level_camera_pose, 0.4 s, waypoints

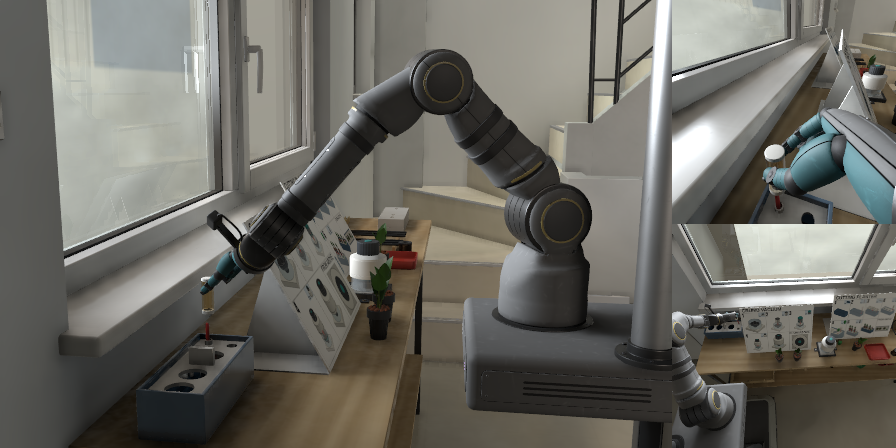R -210 321 1179, -71 69 13, 18 0 98, 6, tips 13 26 104, 13 53 105, 5 38 53. Base. Camera 487, 0 18 98, 100 0 0
R448580545429569513518500598006t500500500i500500500m500500500 B500500500

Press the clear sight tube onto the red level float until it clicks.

R447581545429569512516500599000t501511497i501489497m500500501
